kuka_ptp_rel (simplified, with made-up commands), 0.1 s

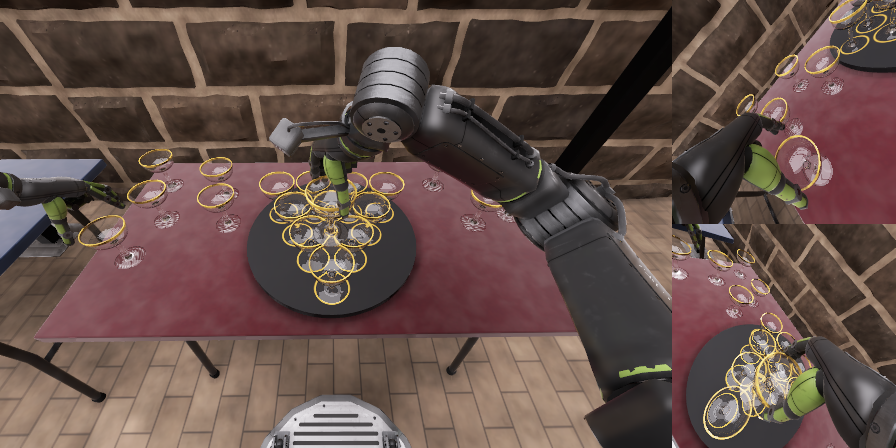R joints 80 19 -58 113 58 -101 54, 444 10 244, 0 0 -100, 90 43 0, 82, tips 15 -1 125, 24 96 126, 6 95 126, -10 42 56, -22 42 51. L joints 40 76 -30 76 95 -64 -30, 489 533 121, 1 -1 -100, -94 34 -1, 96, tips 15 12 123, 24 -105 125, 6 -106 126, -10 -40 66, -21 -39 59. Torso joints 296. Base. Head 0 48. Camera 101 3 545, 67 0 -74, 0 -100 0

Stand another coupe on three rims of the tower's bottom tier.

R: GRIP(67.1)
